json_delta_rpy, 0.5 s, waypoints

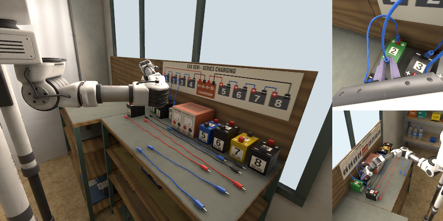R 828 259 182, 52 42 -74, 58 -81 -6, 13. Base. Camera 236 -636 410, 59 74 -33, 79 -61 4

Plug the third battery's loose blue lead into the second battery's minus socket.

{"arm": {"position": {"x": 15.1, "y": 16.2, "z": -6.0}, "rotation": {"roll": -0.9, "pitch": -4.5, "yaw": -0.3}, "grip": 0.00}, "base": {"forward": -0.1, "left": 0.2, "turn_left": 0.0}}
